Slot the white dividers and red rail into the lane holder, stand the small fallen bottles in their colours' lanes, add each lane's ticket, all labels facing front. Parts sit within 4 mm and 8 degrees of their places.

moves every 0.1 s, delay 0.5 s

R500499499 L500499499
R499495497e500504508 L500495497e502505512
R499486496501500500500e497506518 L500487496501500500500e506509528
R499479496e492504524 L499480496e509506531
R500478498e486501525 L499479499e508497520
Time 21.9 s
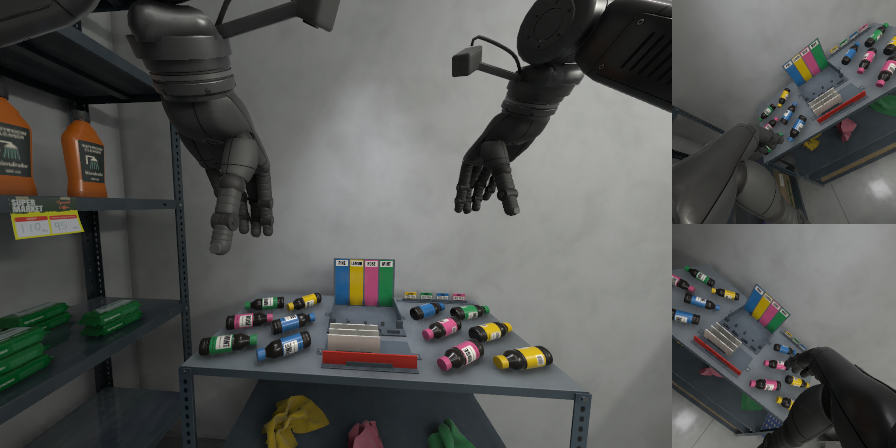C505 R561500338500600500499500600096t515488623i521606624m504606625r487607622l472604602e585506264 L477507310500600500501500400096t515512623i521394624m504394625r487393622l472396602e417503259 E500495

R500486500e483502522 L499486500e504492508
R500495502499500500500e487505516 L499494501499500500500e502495504
Re492505509 L499500501
hold
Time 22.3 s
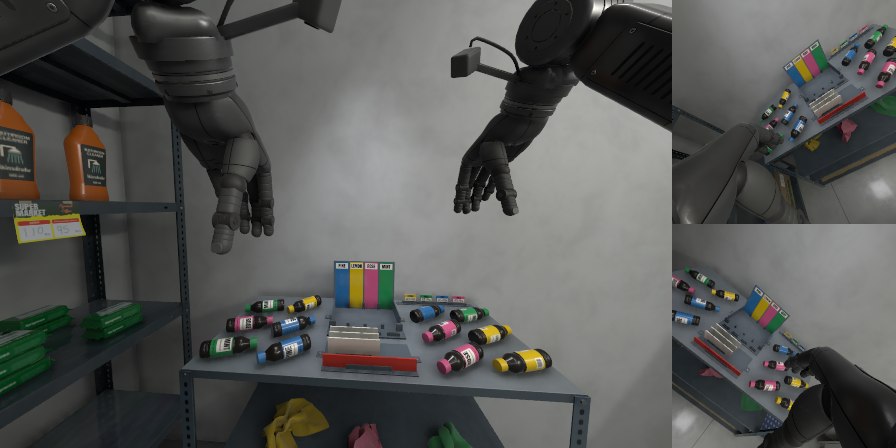C504 R561499340500600501499499600096t515488623i521606624m504606625r487607622l472604602e584511272 L477506312500600501501501400096t515512623i521394624m504394625r487393622l472396602e419508268 E500495

hold
L500498498
hold
B503500500
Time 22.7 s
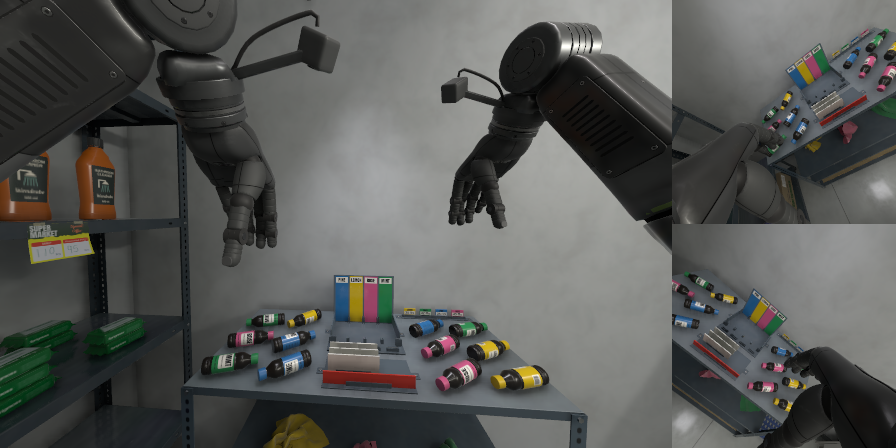C502 R561502344499600500499500600096t515488623i521606624m504606625r487607622l472604602e580518282 L477509316500600500501500400096t515512623i521394624m504394625r487393622l472396602e420512274 E500495

B509499499
B518498497
B527497495
B535496494
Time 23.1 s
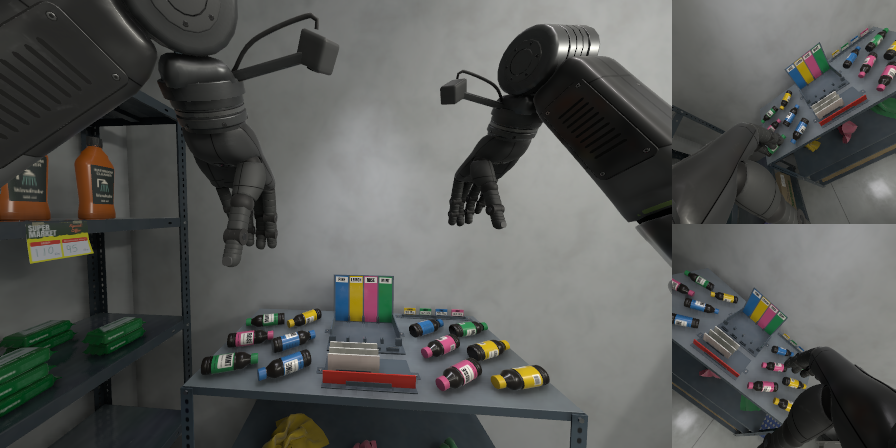C502 R561502344500600500499500600096t515488623i521606624m504606625r487607622l472604602e579518281 L477509316500600500501500400096t515512623i521394624m504394625r487393622l472396602e420512274 E500495

B542495494
R500500502 B548494493
B553493492
B558493491
